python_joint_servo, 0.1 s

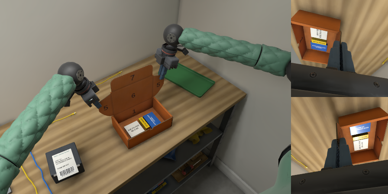R joints 27 65 -31 101 79 -85 -53, 707 -513 193, 5 24 -97, -97 23 1, 3. L joints 64 12 -75 82 76 -79 -39, 784 -197 186, -9 -33 -94, 97 -24 -1, 2. Torso joints 863. Base. Camera 184 150 920, 48 -51 -72, -72 -69 1
right.servo_j([0.479, 1.127, -0.535, 1.771, 1.379, -1.486, -0.931])
right.gripper.move(0.003)
left.servo_j([1.116, 0.206, -1.312, 1.433, 1.324, -1.376, -0.675])
left.gripper.move(0.002)
torso.move(0.863)
base.move(0.000, 0.000, 0.000)

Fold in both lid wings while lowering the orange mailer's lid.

right.servo_j([0.449, 1.145, -0.520, 1.806, 1.363, -1.447, -0.849])
right.gripper.move(0.000)
left.servo_j([1.106, 0.223, -1.313, 1.478, 1.280, -1.355, -0.581])
left.gripper.move(0.003)
